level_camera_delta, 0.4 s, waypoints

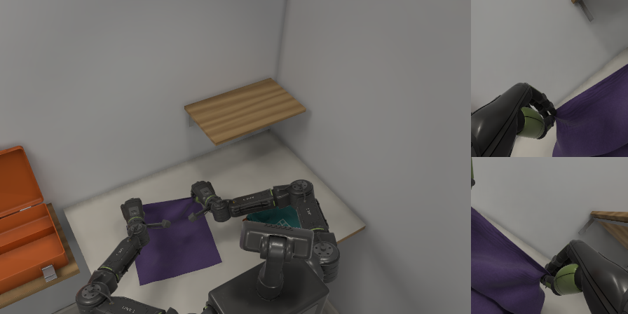R -105 1344 1151, -27 84 47, -42 -54 73, 0, tips 16 39 125, 21 51 126, 4 46 125, -13 47 122, -28 49 110. L -321 1339 1064, -17 83 53, 27 56 -78, 0, tips 14 -46 121, 22 -57 125, 4 -55 123, -13 -53 122, -28 -55 109. Base. Camera 1429, 3 70 72, 100 -5 0

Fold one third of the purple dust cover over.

R512527469505501503500t501522491i499486495m501495497r500500500l500500500 L510527468507502503500t503491495i498509497m500500500l500500500 B500500500
